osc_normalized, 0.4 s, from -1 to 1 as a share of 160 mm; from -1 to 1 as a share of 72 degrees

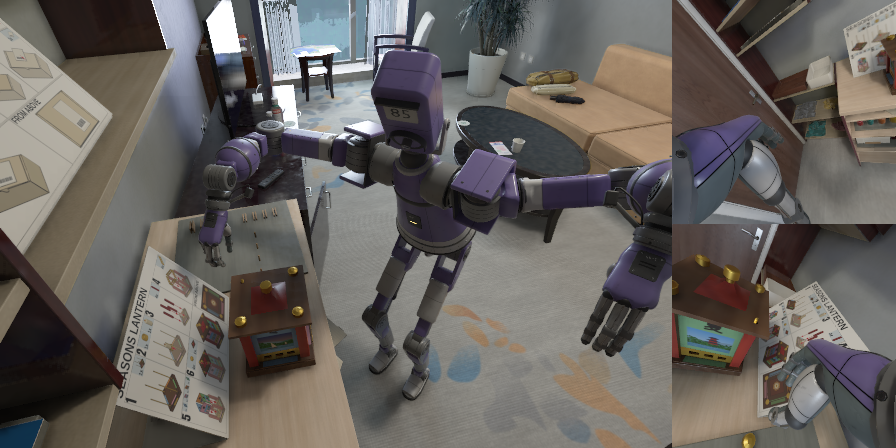R 533 -323 186, -4 -1 -100, 90 43 -4, 39, tips 15 20 124, 24 74 125, 7 74 125, -10 40 66. L 300 500 368, 0 0 -100, -100 0 0, 96, tips 15 12 123, 21 -106 124, 4 -106 125, -13 -107 122. Base. Camera 860 422 893, -57 -53 -63, -66 75 -4

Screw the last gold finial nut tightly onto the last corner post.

[-0.099, -0.199, -0.367, -0.003, 0.003, 0.209, 0.18, 0.000, 0.000, 0.000, 0.000, 0.000, 0.000, 0.000, 0.000, 0.000, 0.000, 0.000, 0.000, 0.000, 0.000, 0.000, 0.000, 0.000, 0.000, -1.00, 0.000, 0.000, 0.000, 0.000, 0.000, 0.000, 0.000, 0.000, 0.000, 0.000, 0.000, 0.000, 0.000, 0.000, 0.000]
